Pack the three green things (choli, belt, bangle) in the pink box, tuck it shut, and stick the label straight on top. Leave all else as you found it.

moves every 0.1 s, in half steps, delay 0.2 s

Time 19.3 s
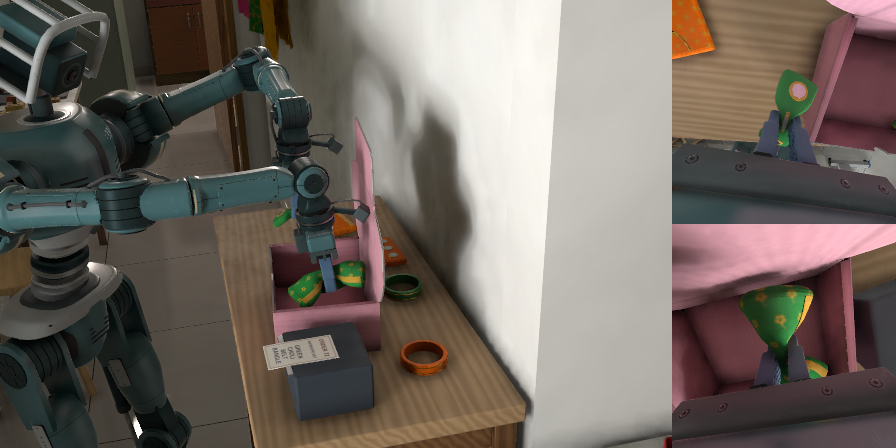C526 R489685559513599501512499401010e409627536 L470670615497600501505502400014e447611686

R500562500
R500544500
R499522502
hold
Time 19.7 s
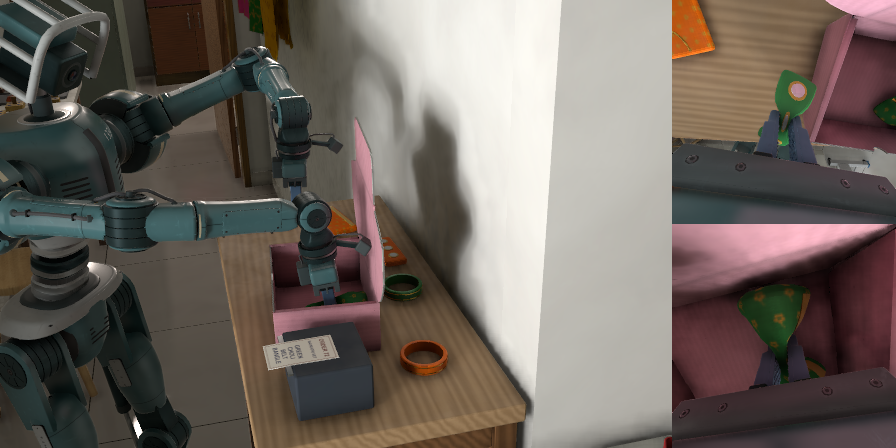C526 R489700558513599500512499401010e410635536 L470670615497600501505501400014e447611686

R500500500
hold
hold
hold
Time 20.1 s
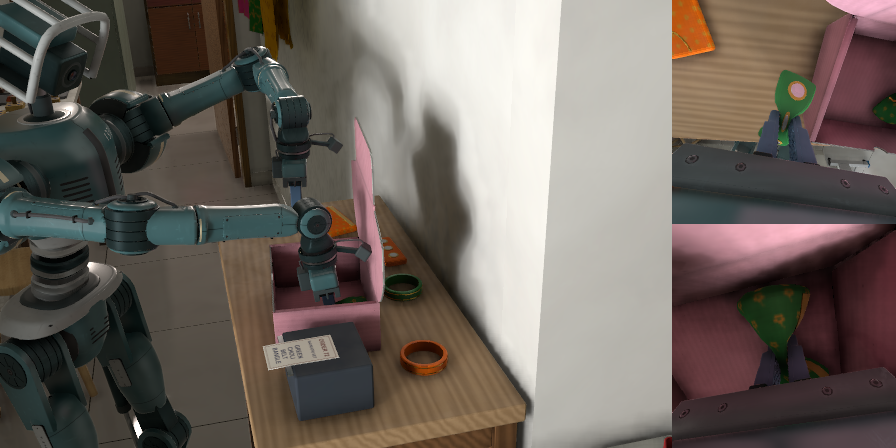C526 R489701558513599500512499401010e410637536 L470670616497600501505501400014e447611686

hold
hold
hold
R500500500500500500540
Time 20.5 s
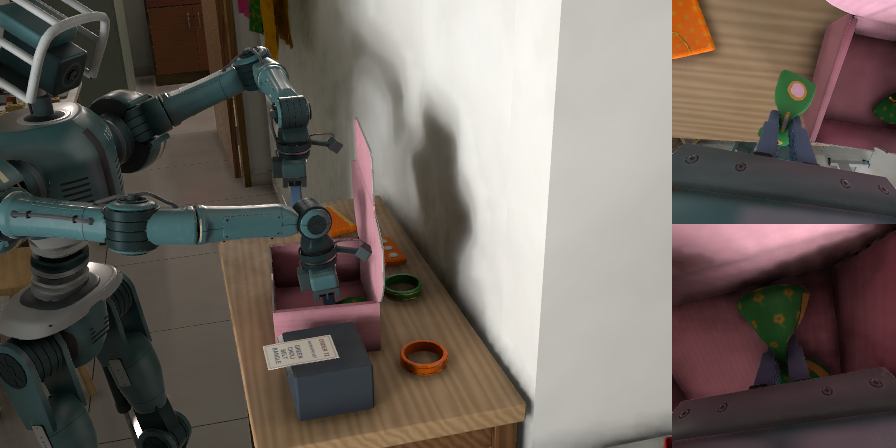C526 R489701558513599500512499401010e410637536 L470670616497600501505501400014e447611686

R500500500500500500540
R500500500500500500540
R500500500500500500540
R500500500500500500540
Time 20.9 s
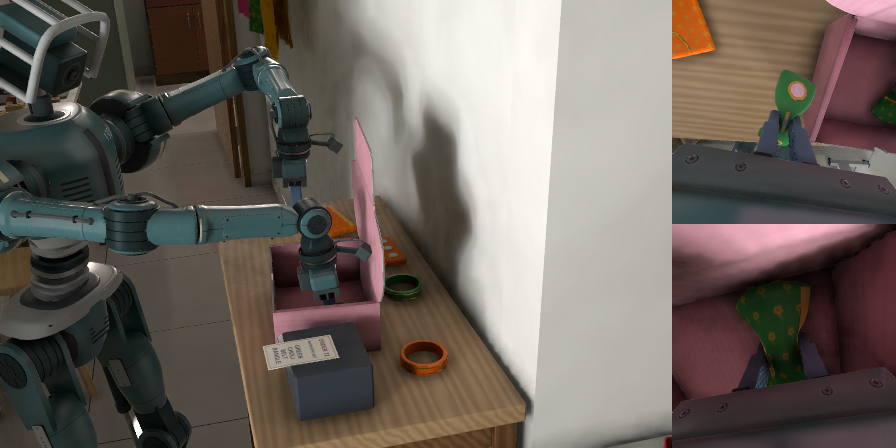C526 R489701558513599500512499401039e410637536 L470670616497600501505501400014e447611687

R500500500500500500538
hold
hold
hold
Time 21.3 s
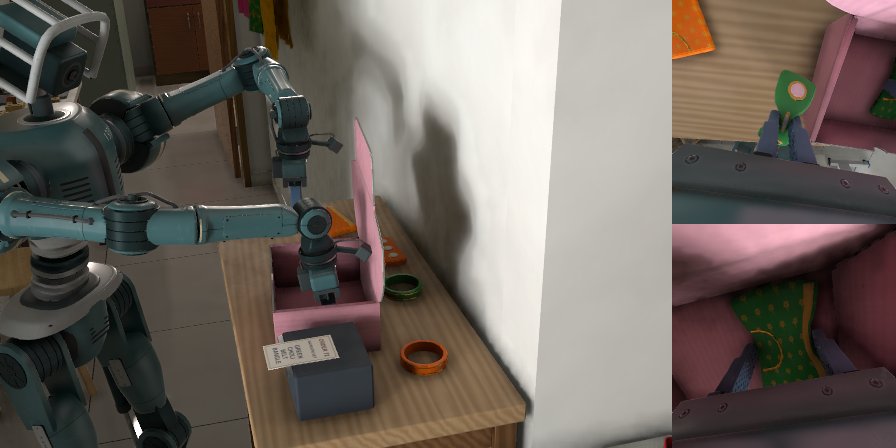C526 R489701558513599500512499401079e410637536 L470670616497600501505501400014e447611687

hold
R498486501
R492454500
R477428502
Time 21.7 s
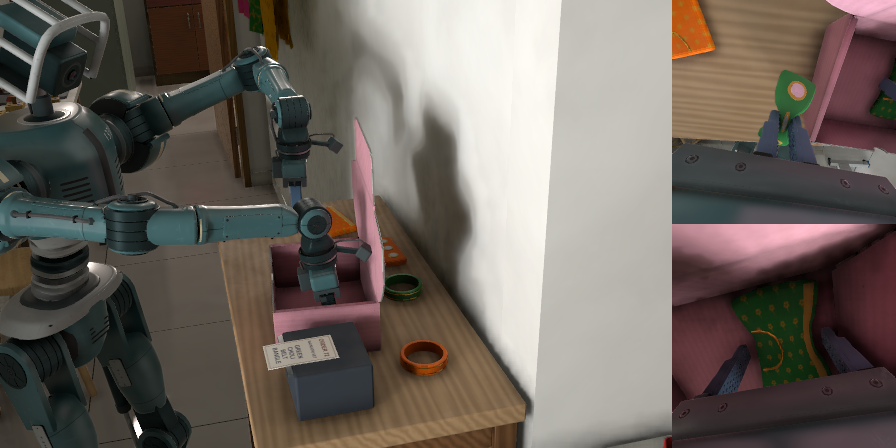C526 R489701559513599500512499401091e410637536 L470670616497600501505501400014e447611686

R449418504
R423418499e458428423 L508498481501498498500
R411422484e445432417 L525494436501492498500
R408430467 L540492397499488498500
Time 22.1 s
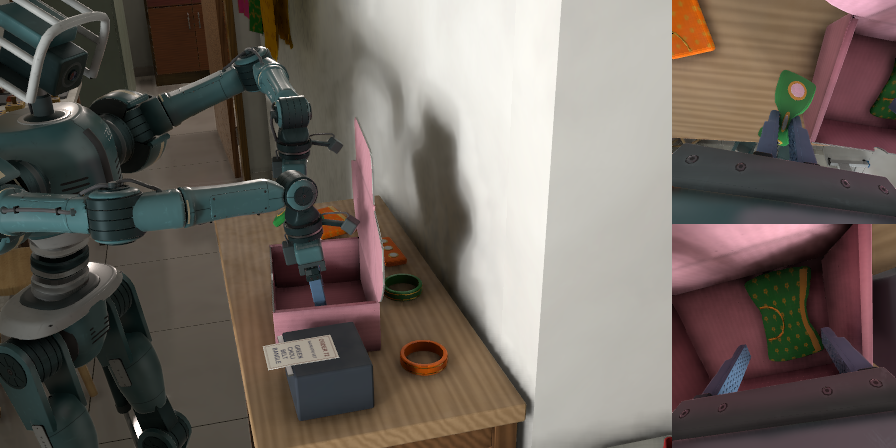C526 R481686559514599500512499401091e407628528 L470670615497600501505501400014e447611687

R409442448 L547492382499488498500e513496377
R408448436 L542506398499488496500
R408452430 L529544436499488496500
R416458436 L519576470499490498500
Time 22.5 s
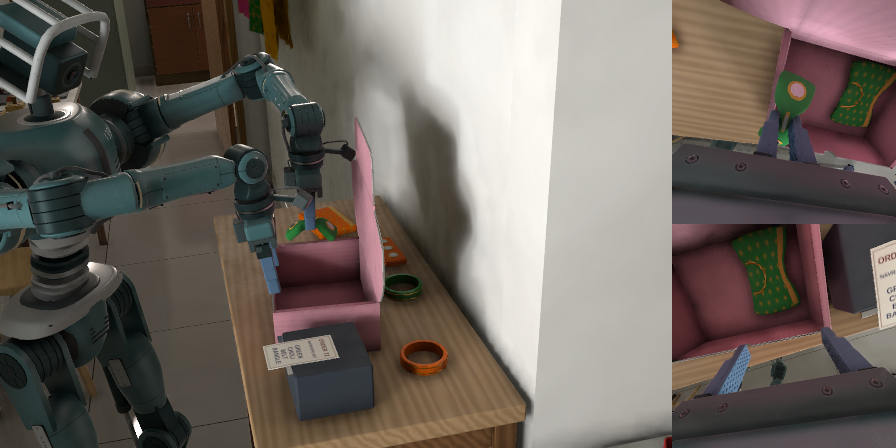C526 R462672551514599500512499401091e394616510 L478669594498600500513501401014e450610667

R441470454 L513588491499492498500
R465482471 L506586500
R485492487 L502582501
R495500496 L500572500
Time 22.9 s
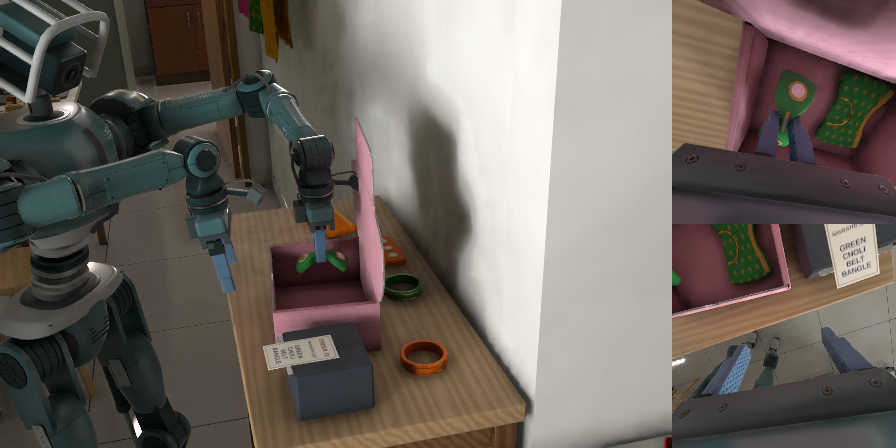C526 R446663538514599501512499401091e376612495 L482687588500600500520500402014e453619656

L500556500
L500536500
hold
L500502500
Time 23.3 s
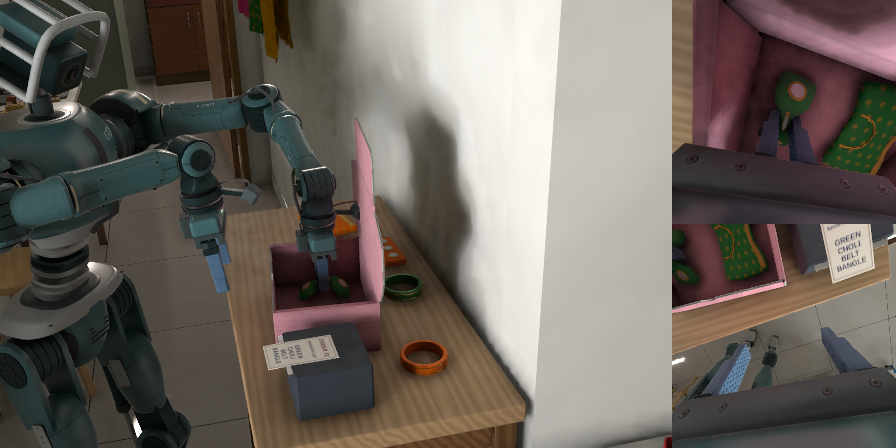C526 R445663538514599501512499401091e375612495 L482698588500600500520500402014e453625655

hold
hold
L500500500500500500540
L500500500500500500540
L500500500500500500540
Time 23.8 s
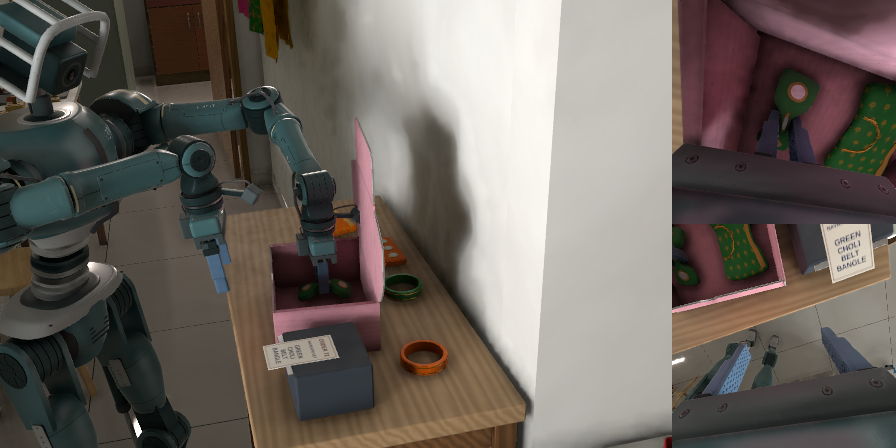C526 R445663538513599501512499401091e375612495 L482700588500600500520500402014e454626655

hold
hold
hold
hold
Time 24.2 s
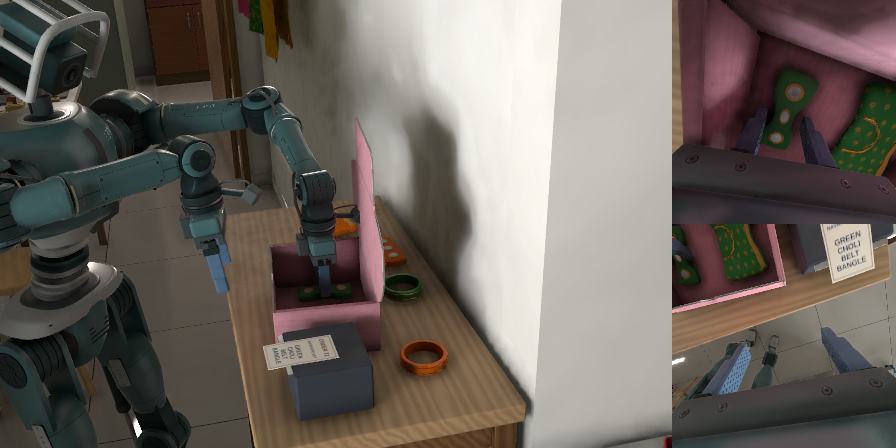C526 R445663538513599501512499401091e375612495 L482700588500600500520500402047e454626655

hold
L498486499499498502500
L497452497498496501500e497472503
L488420492492486506500e494456515
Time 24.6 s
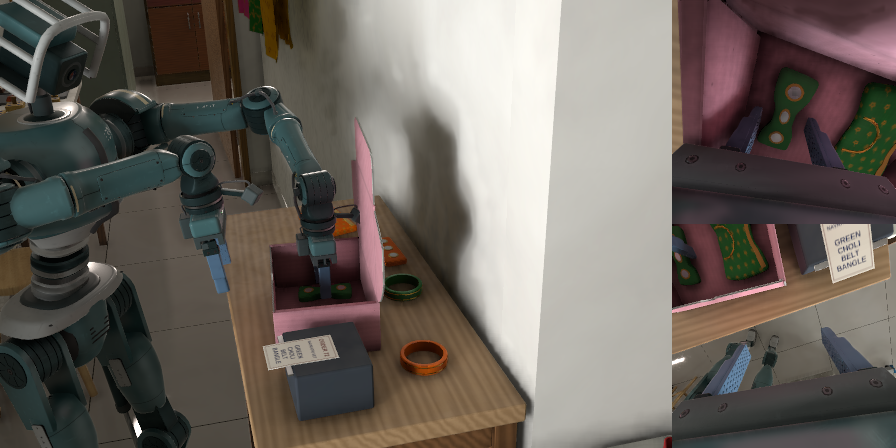C526 R445663538513599501512499401091e375612495 L482699588500600500520500402055e454626655

R500498500 L470404481482470513500
L459400478474456519500
L458410488469448522500
L464430510466446525500
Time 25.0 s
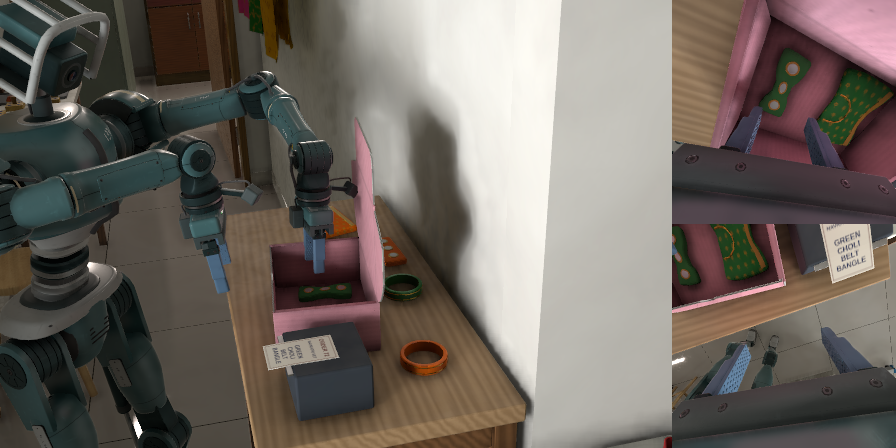C526 R445663537513599501512499401091e375612495 L478682585494599490536492407055e452619659

L474458540466446525500
L486484571466446525500
L494506594466446525500e460532653
L498518608467446526500
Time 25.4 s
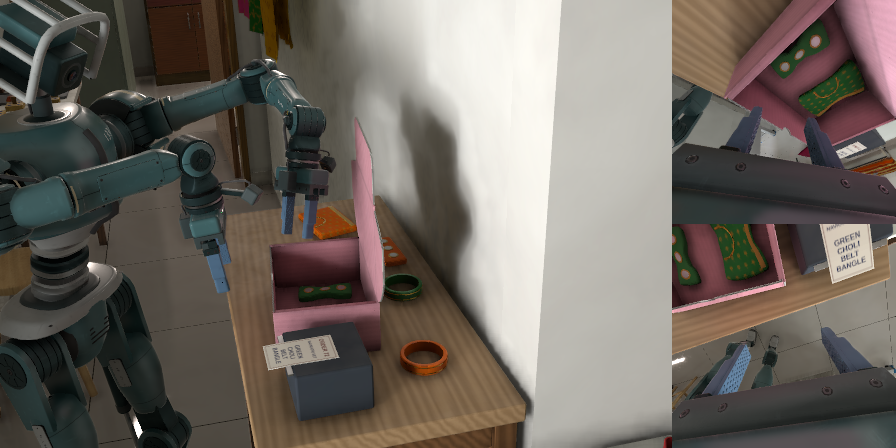C526 R445663537513599501512499401091e375612495 L471668590487591461571482432055e451616678

L502520609467446526500
L517526599468448524500
L549536575471452523500
L578546546475458520500
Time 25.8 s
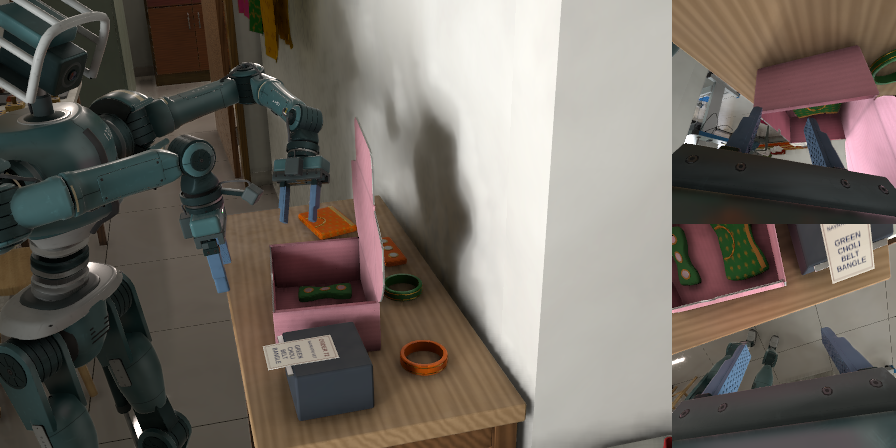C526 R445663538513599501512499401091e375612495 L471672613493576435595485472055e439625710

L601550519482468513500
L612548501487476509500
L617546492491482508500e548522441
L608540486493486504500e551522432
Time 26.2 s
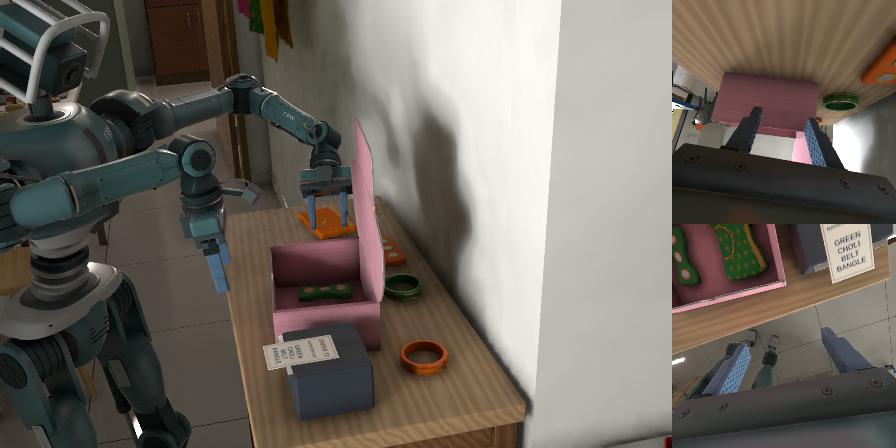C526 R445663538513599501512499401091e375612495 L489681621504563422600495502055e433634718

L587532480495490503500
L563522477498494501500
L539512474
L521506479
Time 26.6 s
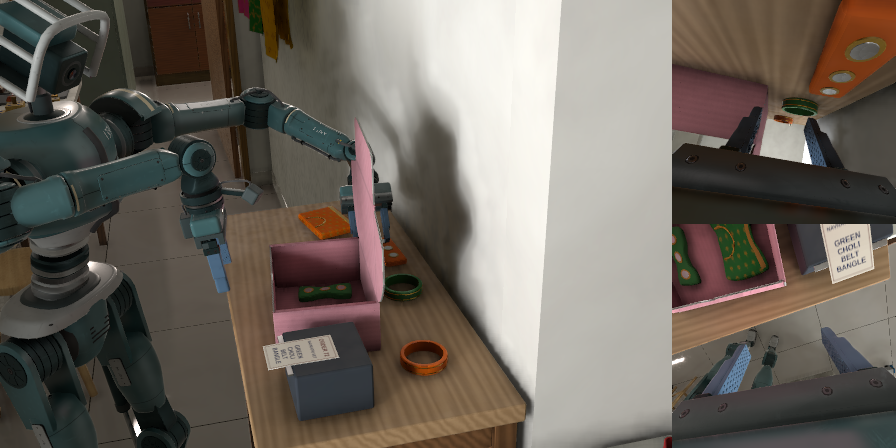C526 R445663538513599500512499401091e375612495 L510689618509558419599501511055e443639705

L508502488
hold
hold
L511504484501500498540
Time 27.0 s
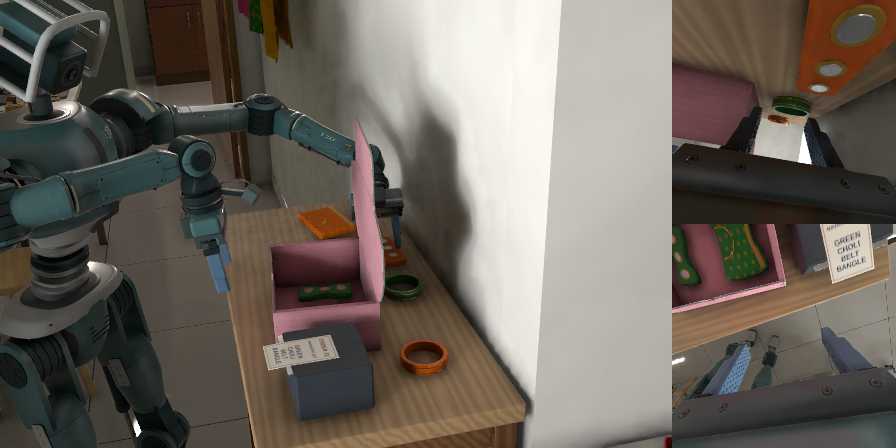C526 R445663538513599501512499401091e375612495 L514691615509558419599500512055e447641698

L523508471501500498540
L526512462500500500540
L521512462500500500532
L516512461
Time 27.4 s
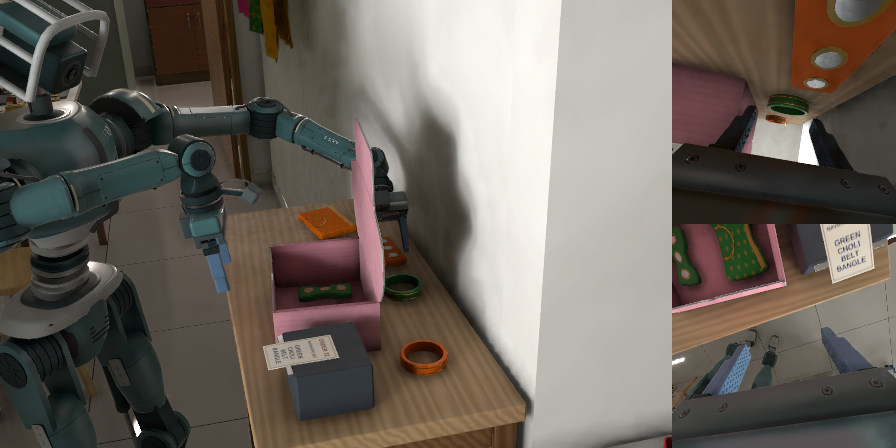C526 R445663538513599501512499401091e375612495 L517692611510558419599500512073e448642694

L514514460
L512516458
L512516460
L508512465
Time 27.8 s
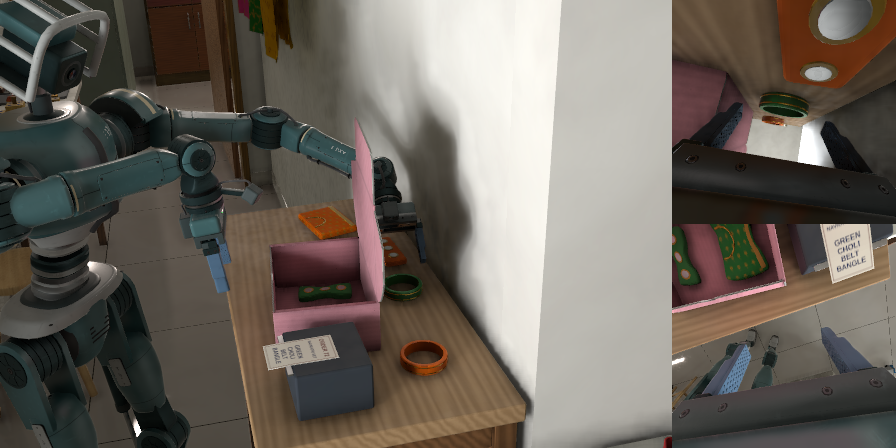C526 R445663538513599500512499401091e375612495 L521695602509558419599500511100e451645684

L507510469
L506510471
L503510474
L503508476
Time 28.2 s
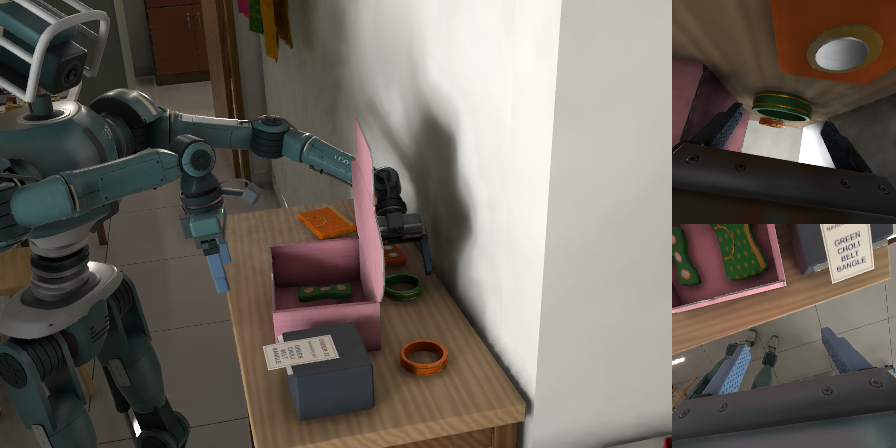C526 R445663538513599500512499401091e375612495 L523698594509558419599500512100e453647675

L504508478
L503504484
hold
hold
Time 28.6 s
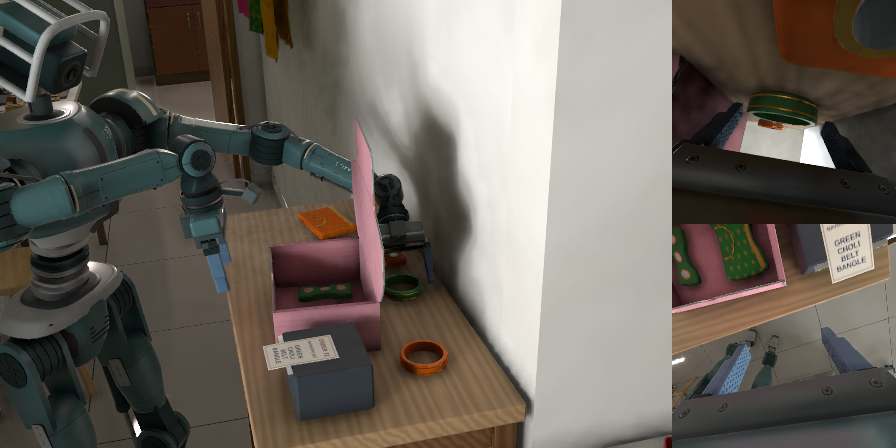C526 R445663538513599501512499401091e375612495 L523700589509558419599500512100e453649668

hold
hold
hold
L500504500500500500473
L500508500
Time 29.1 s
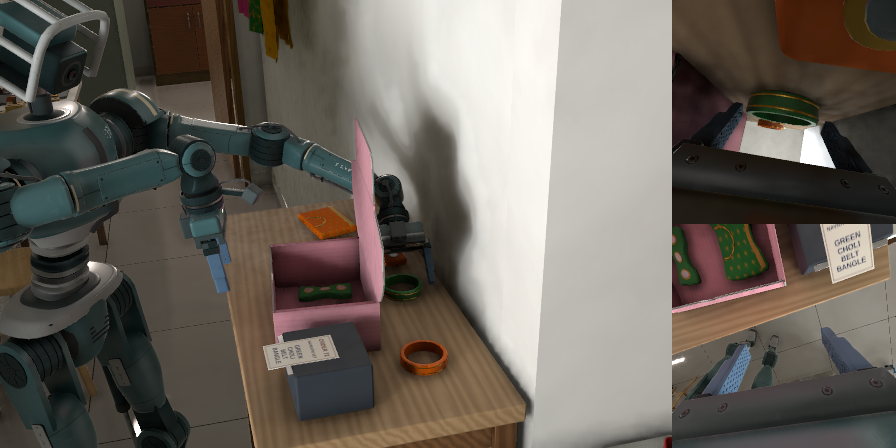C526 R445663538513599501512499401091e375612495 L523700589510558419599500512100e453649667

hold
hold
hold
L499500504
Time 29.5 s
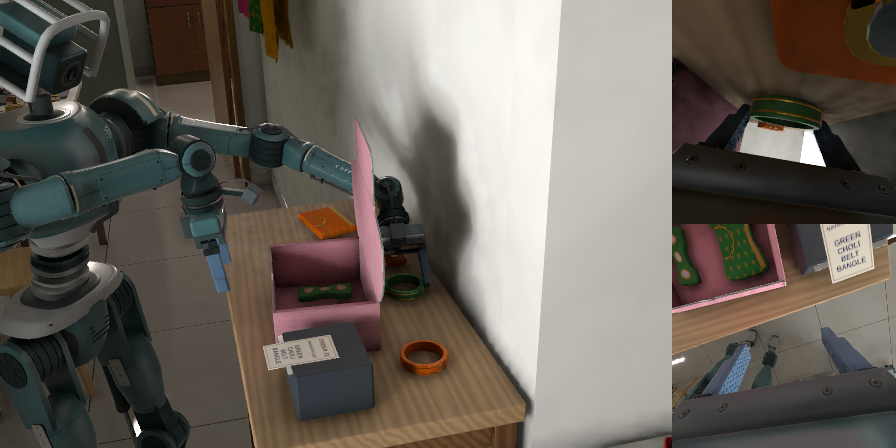C526 R445663538513599501512499401091e375612495 L523701589509558419599500512081e453650667

L498492514
L497484526500500500490
L495480532
L492480533
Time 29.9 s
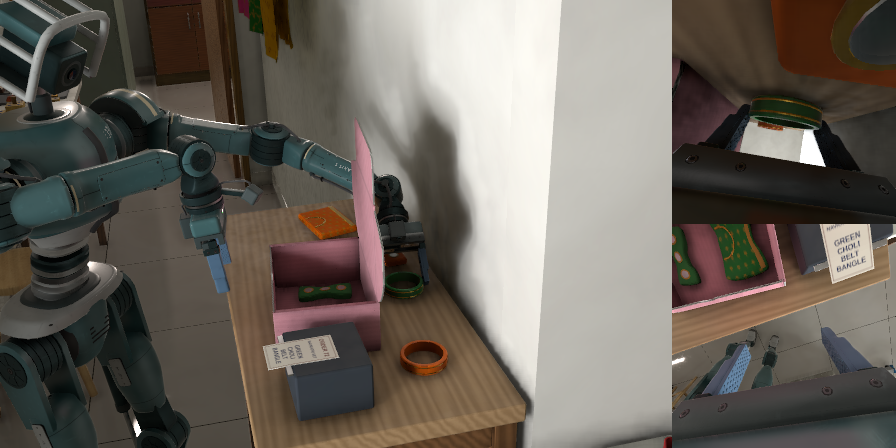C526 R445663537513599501512499401091e375612495 L523700591510558419599500512080e453649669

L491480537
L488478542
L484478547
L482480549e485476558
